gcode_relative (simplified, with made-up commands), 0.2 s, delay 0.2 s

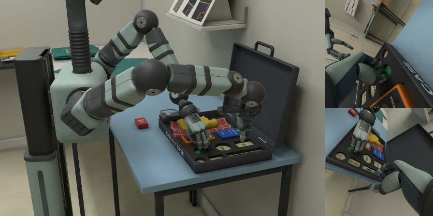R 559 -204 944, -1 0 -100, 17 98 0, 28, tips 12 19 105, 18 60 105, 3 60 105, -10 60 102. L 447 -77 847, 23 -9 -97, -34 93 -16, 15, tips 12 -24 104, 18 -50 105, 3 -52 105, -11 -45 102. Base. Camera 257 -1296 1484, 5 93 -37, 100 -6 -2

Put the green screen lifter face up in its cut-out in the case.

T1 G91 G1 X0.0 Y0.0 Z0.0 A0.0 B0.0 C0.0 S28.6
T2 G91 G1 X0.4 Y-0.4 Z-0.3 A0.0 B0.0 C0.0 S14.8
T2 M100 (thumb) -0.1 5.2 0.6
T2 M100 (index) 0.2 -2.3 0.6
T2 M100 (middle) -0.3 -2.7 1.1
